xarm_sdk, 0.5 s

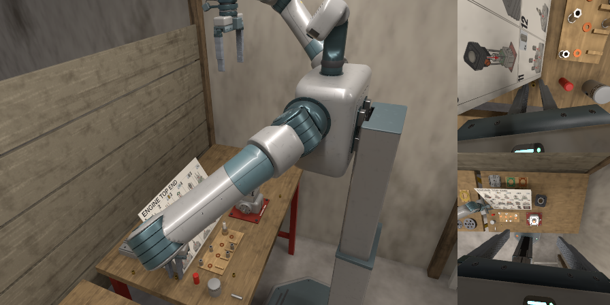R 438 -60 705, 0 0 -100, 0 -100 0, 128. L 449 411 23, 0 0 -100, -93 -37 0, 28. Base. Camera -155 906 977, 47 -72 -50, -85 -52 -6
right.set_servo_cartesian([438.1, -60.4, 704.9, 180.0, 0.1, 0.0])
right.set_gripper_position(850)
left.set_servo_cartesian([448.6, 411.0, 22.8, 180.0, 0.1, -68.4])
left.set_gripper_position(186)
base.move(0.0, 0.0, 0.0)

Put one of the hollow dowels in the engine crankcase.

right.set_servo_cartesian([438.2, -60.5, 704.8, 180.0, 0.1, 0.0])
left.set_servo_cartesian([448.8, 411.5, 22.5, 180.0, -0.2, -68.1])
left.set_gripper_position(0)
